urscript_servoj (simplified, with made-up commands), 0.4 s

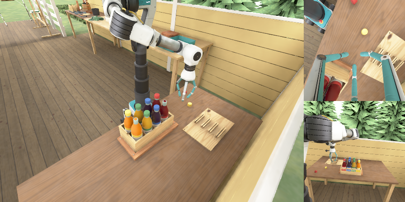R joints 87 21 -113 100 82 -68 74, 542 -7 141, 0 0 -100, 99 13 0, 45, tips 0 -29 199, 25 15 200, -25 15 199. Torso joints 480. Base. Camera 1005 -591 721, -62 44 -66, 57 82 2
servoj([1.5137, 0.3601, -1.9649, 1.7376, 1.4300, -1.1791, 1.2900])
rq_move(189)
set_thumb([0.000, -0.029, 0.199])
set_index([0.025, 0.015, 0.200])
set_middle([-0.025, 0.015, 0.199])
set_torso([0.480])
set_base([0.000, 0.000, 0.0000])

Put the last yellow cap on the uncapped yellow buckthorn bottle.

servoj([1.3615, 0.1285, -1.9892, 1.5035, 1.3613, -1.1257, 1.3408])
rq_move(190)
set_thumb([0.000, -0.028, 0.200])
set_index([0.025, 0.014, 0.199])
set_middle([-0.024, 0.014, 0.199])
set_torso([0.481])
set_base([0.000, 0.000, 0.0001])
